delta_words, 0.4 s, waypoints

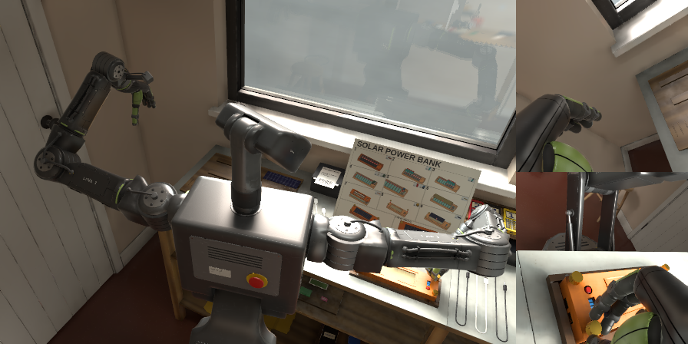R 582 958 725, -2 100 -2, -94 -3 -33, 9, tips 15 36 124, 24 64 125, 6 56 125, -10 40 64, -21 39 58. L -353 612 1074, 0 100 0, -24 0 -97, 96, tips 15 12 123, 21 -106 124, 4 -106 125, -13 -107 122, -28 -104 102. Base. Camera 1006, 2 62 79, 100 -3 0

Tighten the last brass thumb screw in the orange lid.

R right 2 near 4 cw 49 close 9t502508497i499497499m500496498r500500495l501501497 L near 1 tipaway 0 B500500500
